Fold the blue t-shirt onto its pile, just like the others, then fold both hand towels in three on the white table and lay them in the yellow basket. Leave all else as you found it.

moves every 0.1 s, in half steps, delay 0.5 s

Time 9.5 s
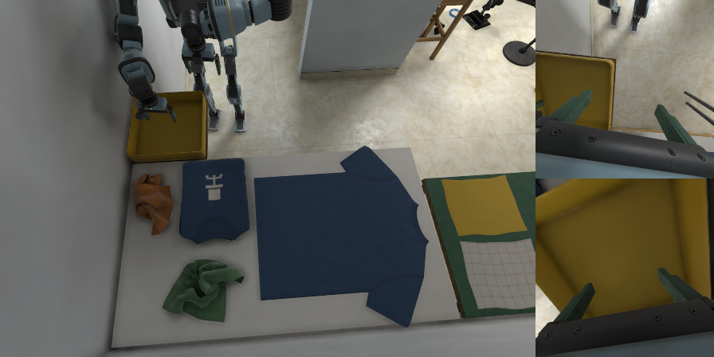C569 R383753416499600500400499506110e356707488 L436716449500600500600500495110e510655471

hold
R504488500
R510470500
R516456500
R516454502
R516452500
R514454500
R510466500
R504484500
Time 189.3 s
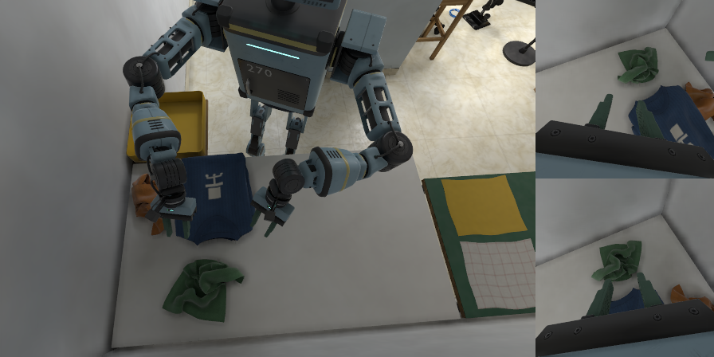C569 R434699279492579439401500512042e412654385 L496699282465579450418500557042e587667334

R499502498 B523494508
B538489513
R493510489 L493508489502500499500 B548486515
B551486516
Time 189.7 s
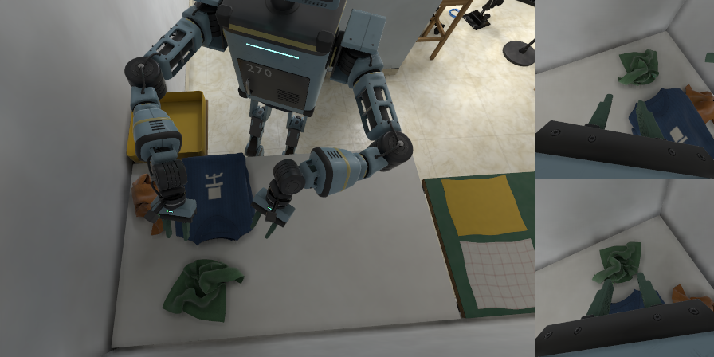C569 R434699278492579439401500514042e413653384 L496699282466579449417500556042e587667334

B546488515
B535491512
B519495507
hold
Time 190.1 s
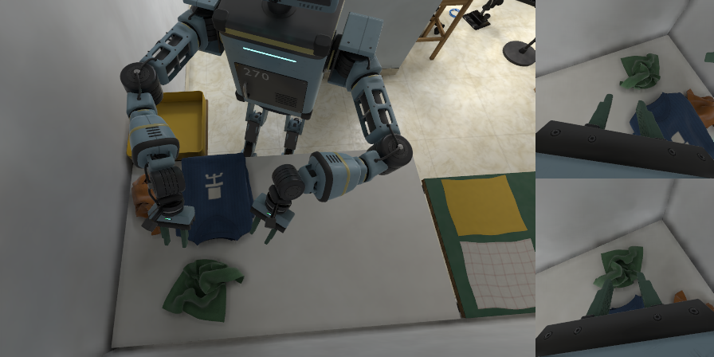C569 R432698267493579439401500511042e407654369 L494698272467579448416500554042e582667325

hold
hold
hold
hold
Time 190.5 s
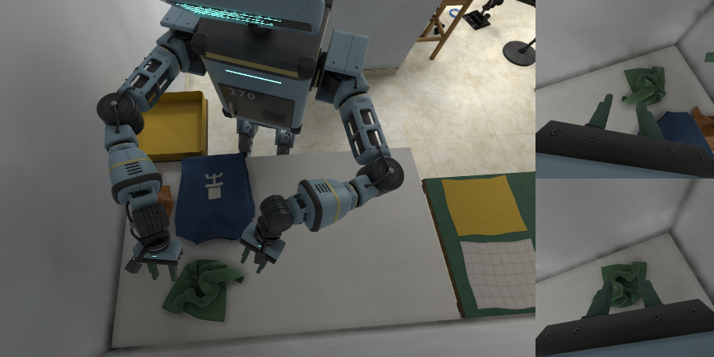C569 R428699248496579439400500508042e401653353 L490699256469579447414500550042e578667315

hold
hold
L500498502
hold
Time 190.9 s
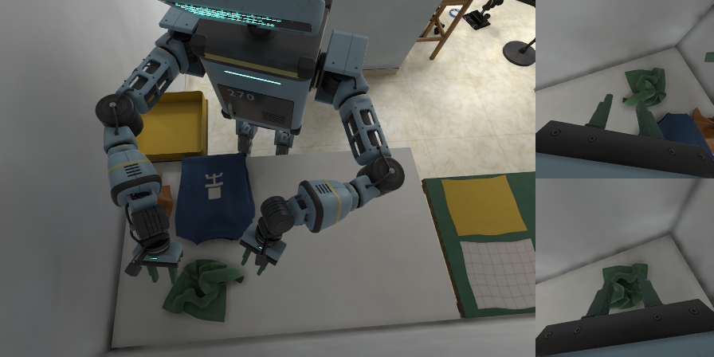C569 R429698248496579439400500507042e400653352 L491698256469579447414500550042e578667314

hold
R500510498e498512498 L500508498
R500526500502500500500e490542492 L500524500502500500500e498532492
R500546500504500499500e478570484 L500542500504500499500e499560484
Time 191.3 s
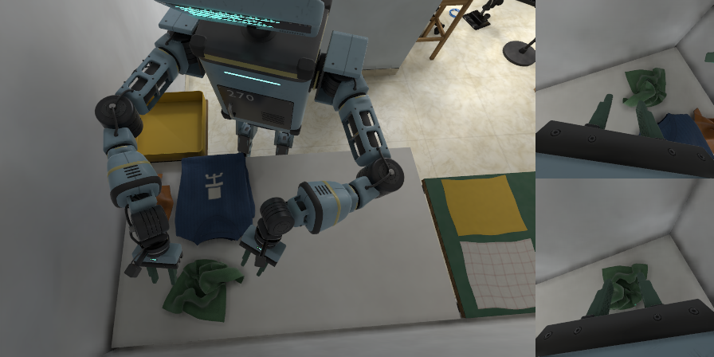C569 R428699247496579439400500507042e400653352 L490699256469579447413500550042e578667314

R500556498504500499500e470588482 L500556500504500499500e499578478
R500552498e470594484 L500552498e502580479
R500546500e475590487 L500548500e501578484
R500540500e481578488 L502540502e501568485
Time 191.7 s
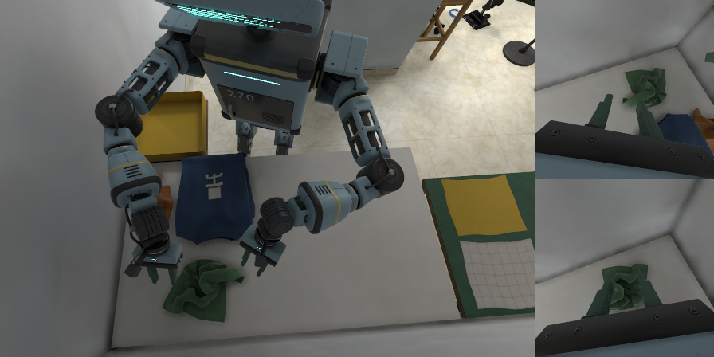C569 R428699247496579439400500507042e400654352 L490699255469579447414500550042e578667314

R500534500e485570489 L500536500e499562486
R500532500498500500500e488566490 L500532498e497558486
R500534500e490566492 L500534500e498558488
R500534500e494568491 L500536500e498558490
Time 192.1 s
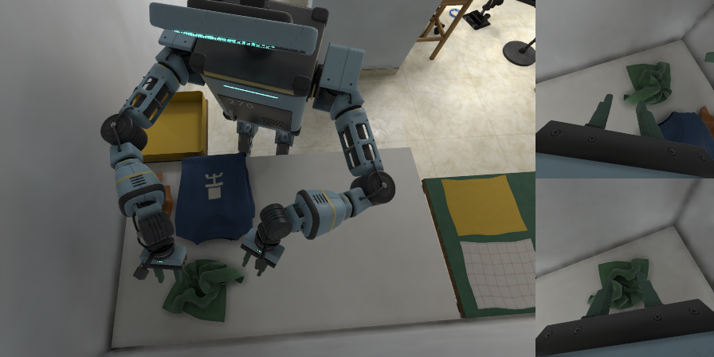C569 R428713247496581441400501507042e394677348 L490713255470580449414499550042e578687309

R500532500e496566491 L500534500498500500500e498556490
R502536500498500500500e498566492 L500534500e496556491
R500532498e500564492 L500532500e496554493
R500532498e503564493 L500534500e494552493
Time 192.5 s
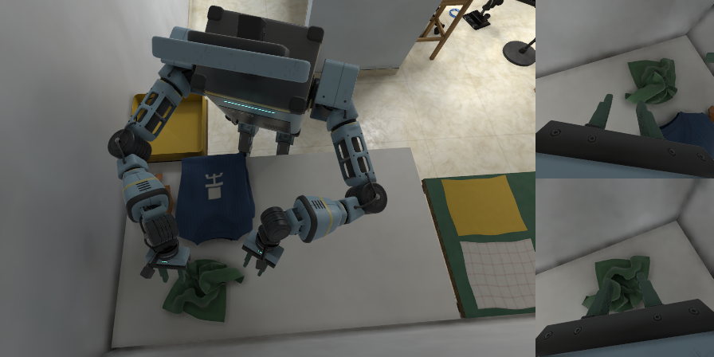C569 R428721247496580441400501507042e392689346 L490720255470580449413499550042e577697307

R500534500498500500500e505568493 L500536500498500500500e495554495
R500532500e507568494 L500532500e495554495
R500522500e511560492 L500522500e493548493
Re513542493 Le493530495
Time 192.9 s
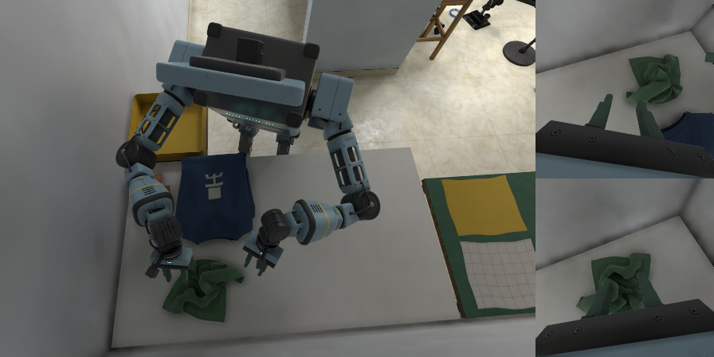C569 R428729247496580440400500507042e391707344 L490729255469580448413500550042e577712305

R500500500 L500500500498500500500
R500496500498500500500
R500504500
hold
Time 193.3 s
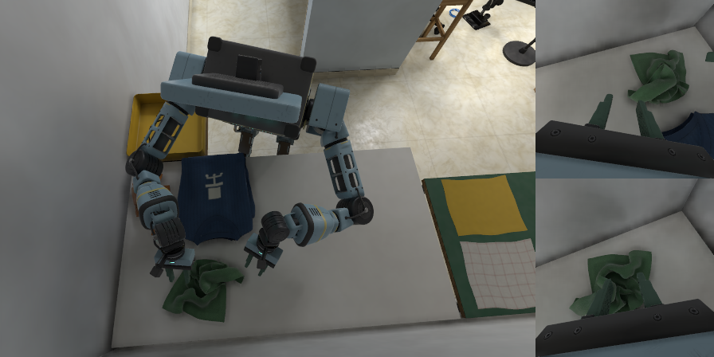C569 R428735247496579439400500507042e392717343 L491735256469579447413500550042e576721304

hold
R495502497 L492502491
R490502490 L479502478
R484504481502502500500 L463504461502502500500
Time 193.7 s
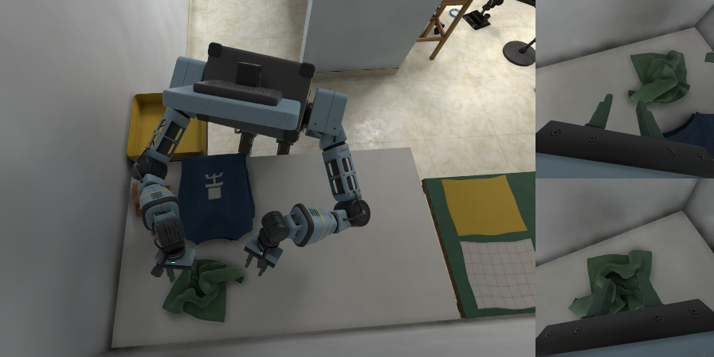C569 R428736247496579439400500507042e393722342 L491736256469579446414500550042e575725303

R478506474 L454508446
R476508470500502500500 L449510441502502500500
R476512470500504500500 L450512443500502498500
R476514472 L452512445500502498500
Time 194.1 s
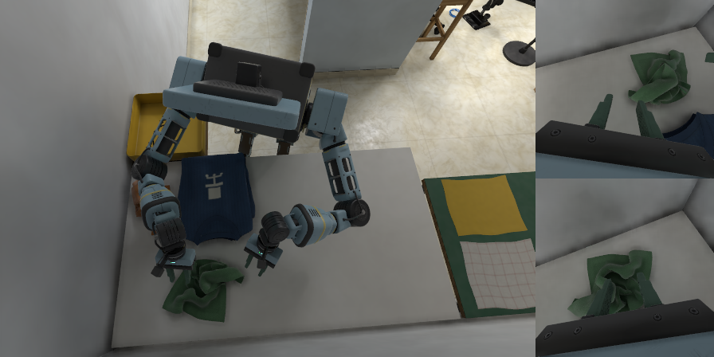C569 R428736247496579439400500507042e393723342 L490736255469579447413500550042e575725303

R476516474502502500500 L455516448500502500500
R476520474502502500500 L459518451500504500500
R479522476 L462520453
R479522476500504502500 L464522456500502500500
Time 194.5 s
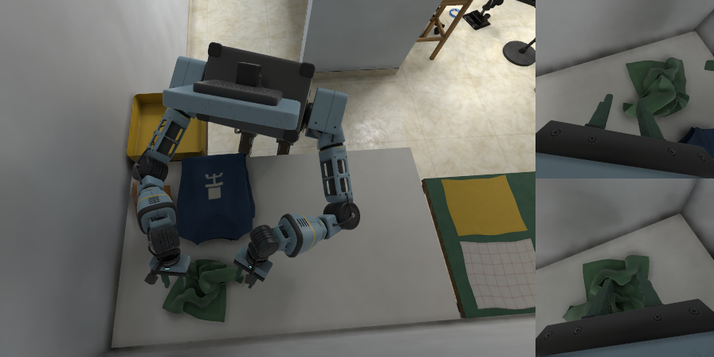C569 R424737242495579439400500508042e395721340 L481738244469580448414500551042e564723300

R479524478 L465524460500502500500
R481528479500502500500 L470526463500502500500
R481530479502502500500 L472530465500502500500
R484532481502502500500 L475530468500502500500
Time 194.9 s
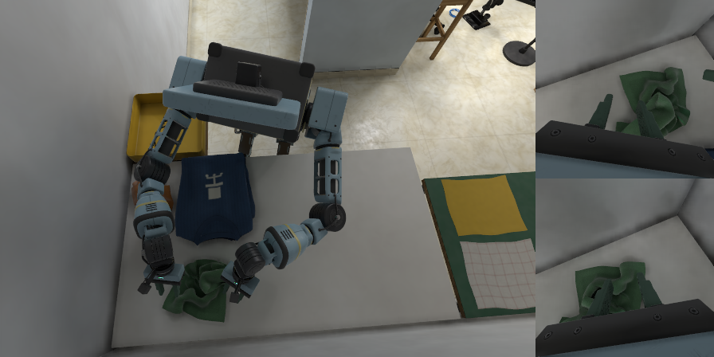C569 R418741236494580441401501510042e398719339 L471741233468580450415500553042e551720299

R482532481500504500500 L476530472500502500500
R484540483 L479538476
R484548483 L483548479
R487548486 L489550484
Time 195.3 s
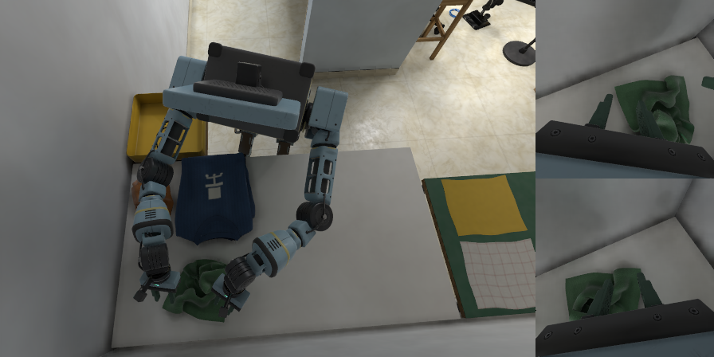C569 R414746231493581441401500512042e401719337 L464746224468581451416500554042e540718299

R490540490 L492542489
R497526495 L495526495
R500512498 L500510498
R500502500
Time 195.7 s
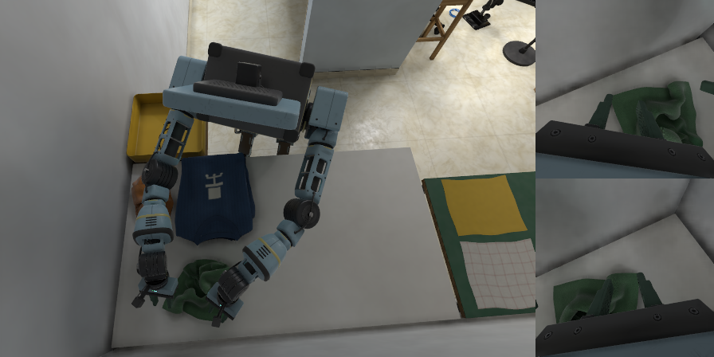C569 R410753227492581442401500514042e406718335 L459753218467581452417500556042e529716301

hold
L500502500
hold
hold
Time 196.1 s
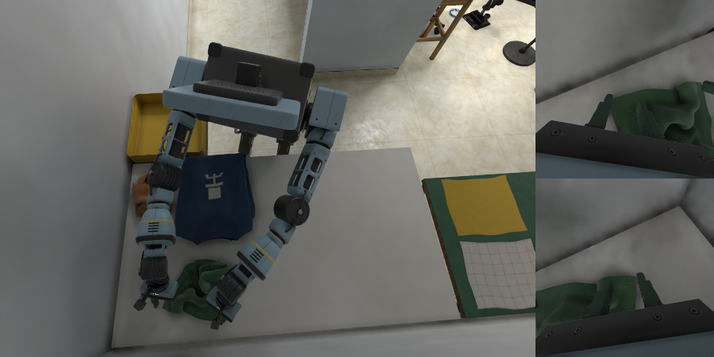C569 R408762225492581442401500514042e410719334 L457762216467581451417500556042e521716304

R502506498 L498504498498500500500
R505514495498500500500 L496512499495502503500
R507518494496500501500 L496518499493502506500
R507520494496500501500 L496520499491500506500
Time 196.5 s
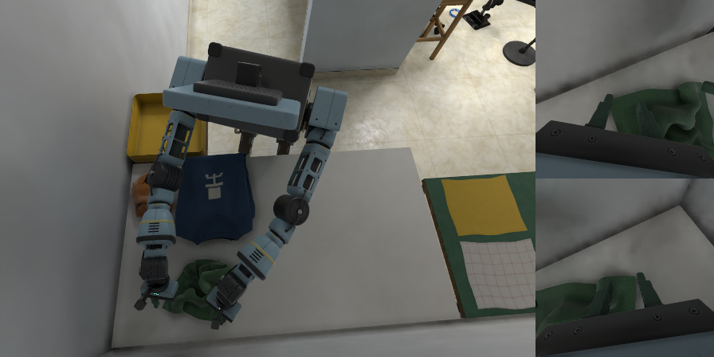C569 R408762225492581442401500514042e410719334 L457762216467581451417500556042e521716304

R507518493496500501500 L494518499491500506500
R505518493494500501500 L494520499491500506500
R505514495 L496514499493500504500
L496506501496500503500
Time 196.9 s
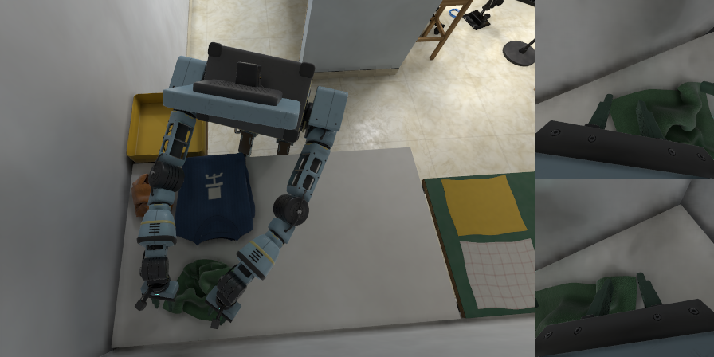C569 R409764224492580441401500514042e412720334 L456764215466579450417500556042e523719304

L500500500
hold
hold
L500502500
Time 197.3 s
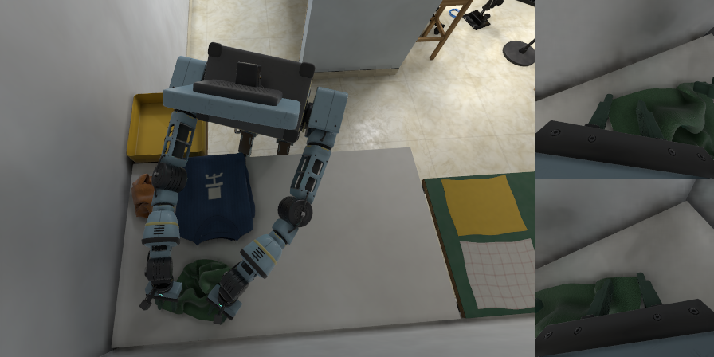C569 R410768223491578438401500514042e414721334 L455768215463574444417500556042e526724304

R500504500 L500504500
R500506500 L500506500
R500508500 L500508500
R500508500 L500508500
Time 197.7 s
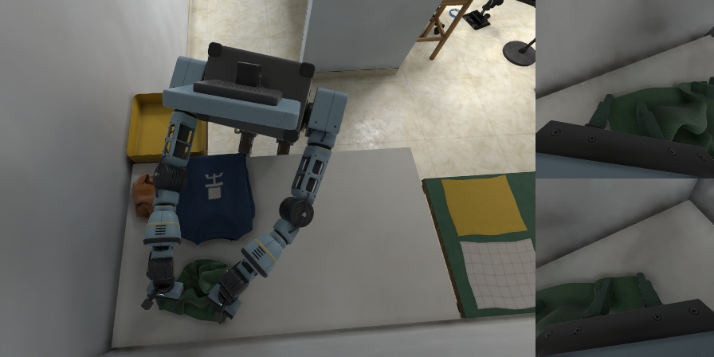C569 R410768223491578438401500514042e414721334 L455768215462573444417500556042e527724304

R500508500 L500508500
R500506500 L500508500
R500508500 L500508500
hold
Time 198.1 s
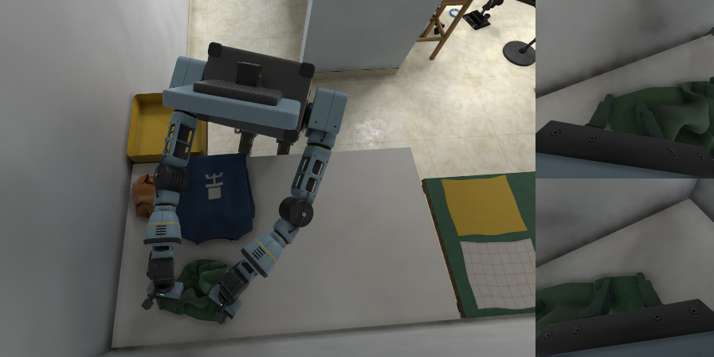C569 R410769223491578438401500514042e414721334 L455769215462573444417500556042e526724304

L500508500
hold
hold
R500506500500500500490 L500508500502500500490
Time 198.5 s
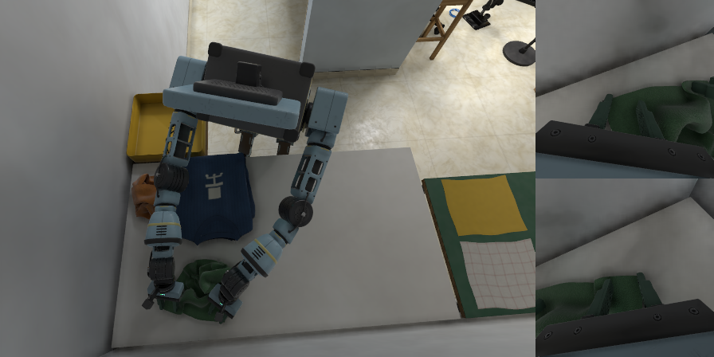C569 R410770223491578438401500514042e415721334 L455770215462573443417500556042e526725305

L498508502
R500508500 L496508503
R498508500502500500497 L498508500502500498497
hold
L500508500
hold
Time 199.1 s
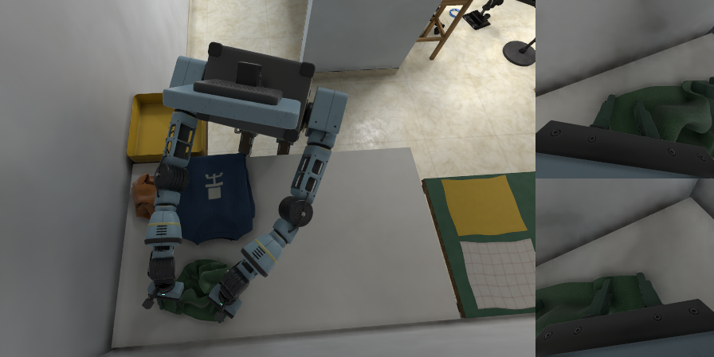C569 R410770223491578437401500514032e415722334 L455770215462573443417500556032e526725305

hold
hold
R498508502502500500492 L500508500500500500492
L498508502
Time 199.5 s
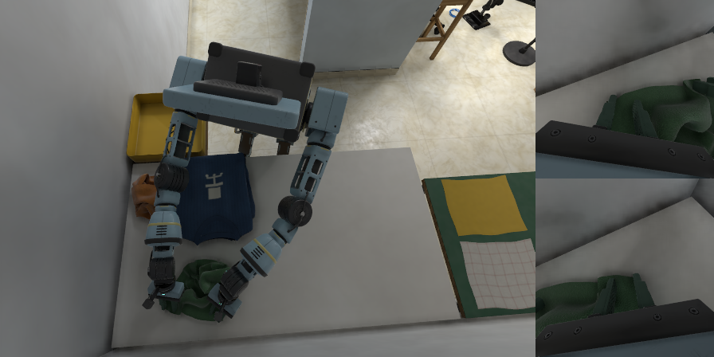C569 R411770223491578438401500514030e415721334 L455770215462573444417501556029e525725305

L496508503
R498510500500500502497
hold
R498510500502500500500
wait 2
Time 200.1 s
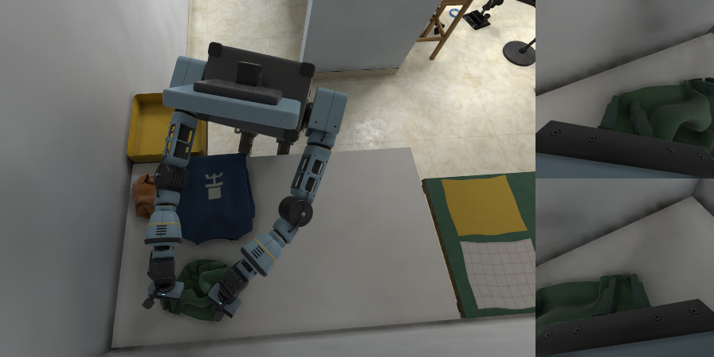C569 R411770223492578438401501514022e414722334 L455770215462573443417501556021e526725305

hold
R498510500502500502491 L498510500502500500490
R498508500
L498508500502500500497
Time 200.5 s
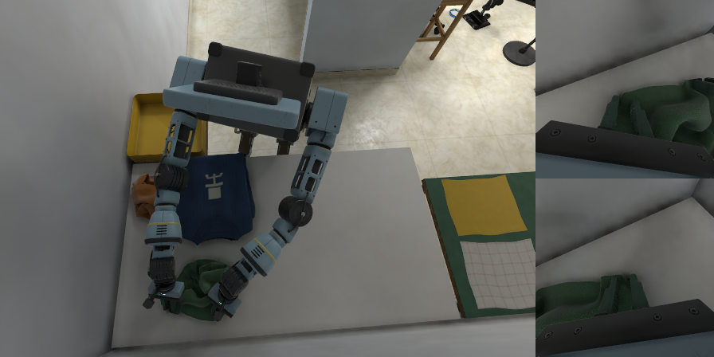C569 R411770223492578437401500514019e414722334 L455770216462573443417501556021e526725305

hold
hold
hold
hold
R498508500502502500495 L498508502502500500495
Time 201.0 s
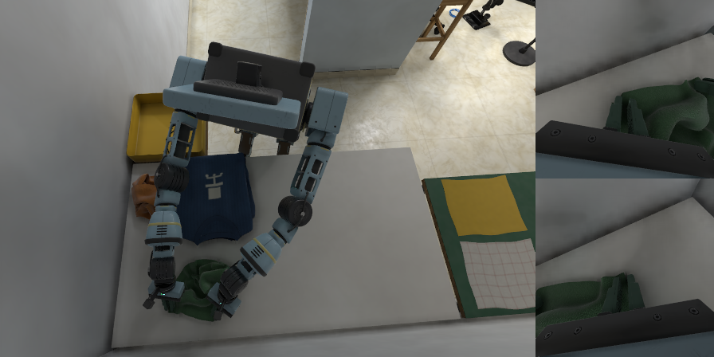C569 R411770223491578438401500513011e415722334 L454770216462573443417501556011e526725305

R498510502502502500495 L498510502
L498510500
hold
R498510500502500500500
hold
R498510500502500500490
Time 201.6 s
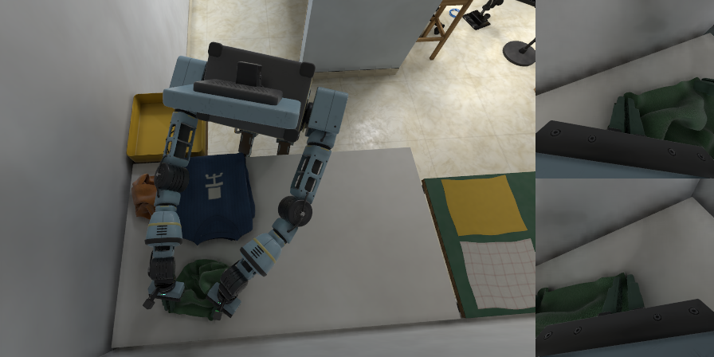C569 R411770223491578438401500514005e415722334 L454770216462573443417500556003e526725305

hold
hold
R496494503 L500494502
R495476503 L505476503
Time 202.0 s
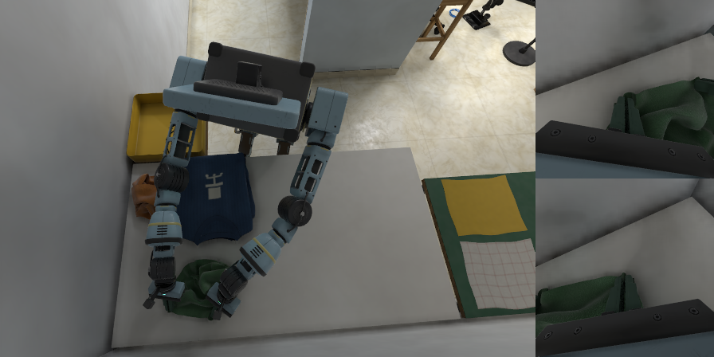C569 R411770223491578438401500514005e415722334 L454770216462573443417501556003e525725305

R495452505498500500500 L507452507502500500500
R498432509 L510434510
R497430513 L511430514
R497430513 L513432514
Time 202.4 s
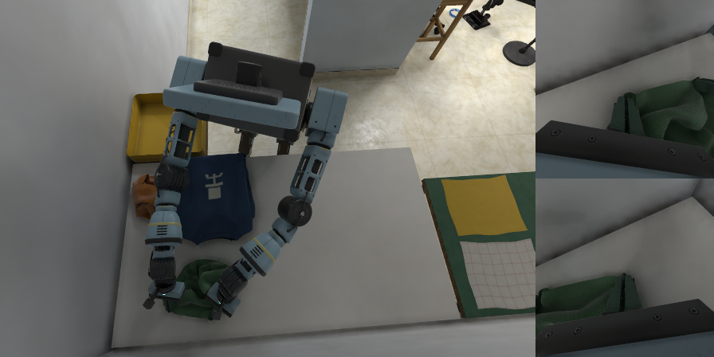C569 R411770223491578438401500514004e415722334 L454770216462573443417501556003e525725305

R499434515498500500500 L513434516
R497436517496498501500 L512436518
R496438521496498501500 L513436522502502500500
R497438523496498499500 L515438525
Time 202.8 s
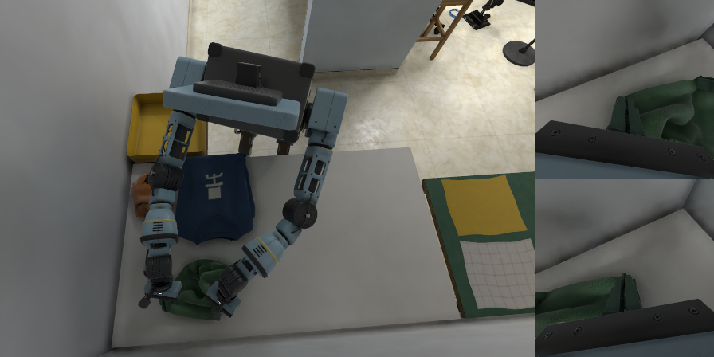C569 R410761224491577437401500514004e409722335 L455761217462574444417500556003e530723303

R497438527496498501500e464488514 L518440529500502500500
R496440529496498501500e464486514 L519442531500502498500
R495440534496498503500 L519442535502502498500
R494444538496498503500 L520442539502502498500
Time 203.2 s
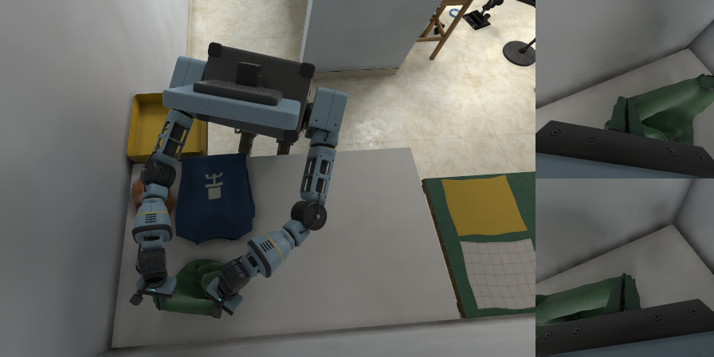C569 R410746227491576436401500513004e402720337 L457746221462573444417500556003e537719300

R492444542496500503500 L523444542502502498500
R490448543496500503500 L525448542502502498500
R489458535496500503500 L523458534
R487470525 L521470524499500496500
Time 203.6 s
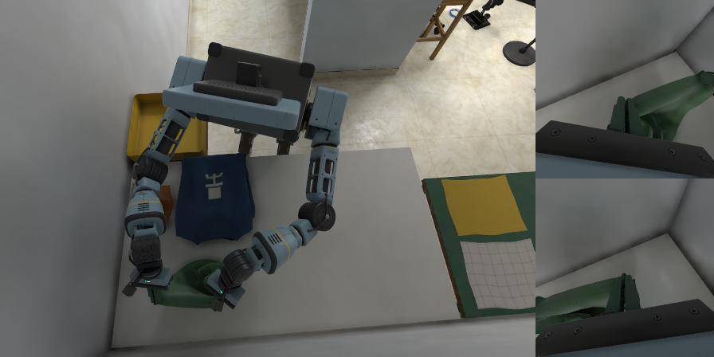C569 R411731234494574433401501511004e393718340 L460731229460573445419499558004e544715298

R484486513 L518486510
hold
hold
hold
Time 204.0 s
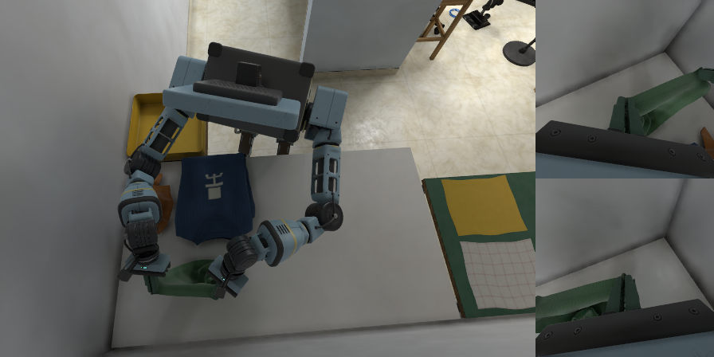C569 R412720242495572431400501508004e389717343 L462721237458573446420498560004e549712297

hold
hold
hold
R482498500499504504500 L513498493
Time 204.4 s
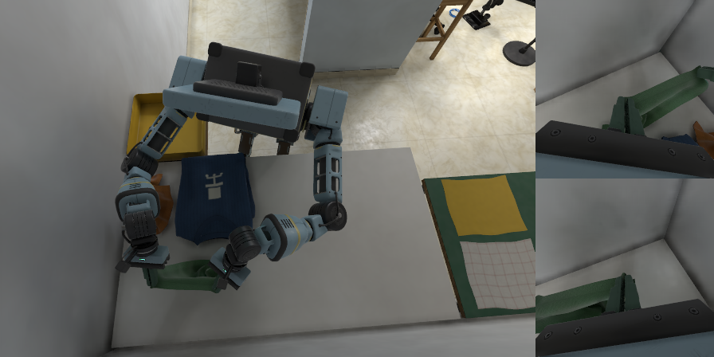C569 R413716245496571430400502507004e387716344 L463716241457573446421498561004e550711297

R482486500e500492502 L513486495e502484502
R480472500e509482502 L513472495e503468504
R482456500e515470501 L513458495e503452505
R482448500e516464501 L513450495499498496500e503444505
R482446500499504504500e515460501 L515446495e503442505
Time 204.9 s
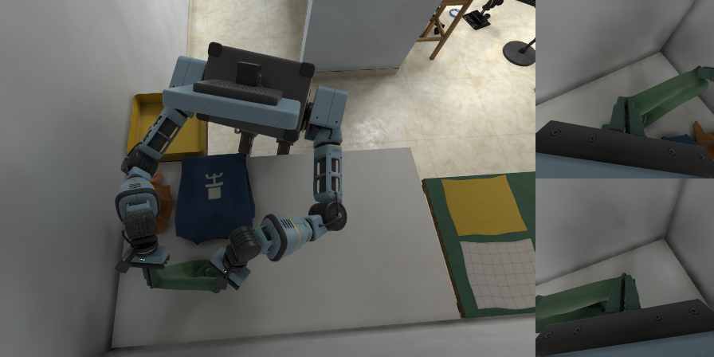C569 R413716245496571430400502507004e387716344 L463716241457573446421498561004e550711297

R482452500e511458504 L515452495e504444507
R482458500e509456506 L513458495e504446509
R482460500e510454508 L513460495e504446511
R482454500499506504500e510450508 L513456495499498496500e504444511
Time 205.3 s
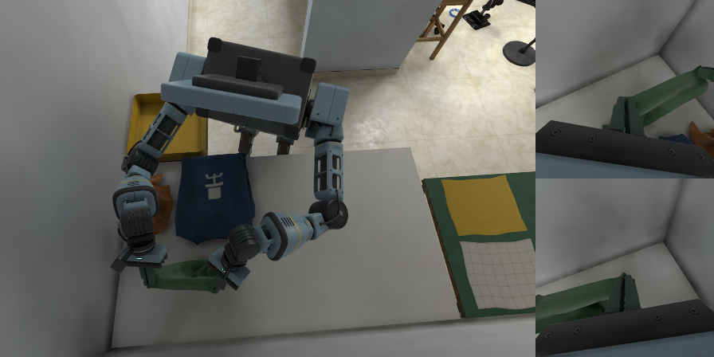C569 R413710245497571429400502507004e389713344 L463710241457573446421498561004e550705298

R482456500e512450510 L515456495e503444514
R482456500e515450511 L515456495e501442516
R482460500e515448513 L513460493e502440518
R482464500e515448515 L513464493499498494500e502442520
